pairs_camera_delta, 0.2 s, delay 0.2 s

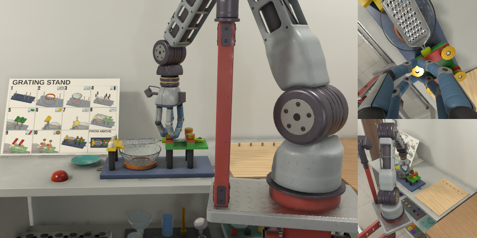R -28 45 1192, 0 98 22, 48 -19 86, 0, tips 19 -6 146, 18 5 146, -18 7 146, -18 -4 146. Base. Camera 1281, 0 -97 -22

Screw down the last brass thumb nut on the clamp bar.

position x=+0 y=+0 z=+0 rotation rx=-0.3 ry=+53.2 rz=+12.2 thumb thumb_x=+0 thumb_y=+11 thumb_z=-5 index index_x=+0 index_y=-16 index_z=-8 middle middle_x=+0 middle_y=-18 middle_z=-9 ring ring_x=+0 ring_y=+17 ring_z=-9 | base forward=+0 left=+0 turn_left=+0.0
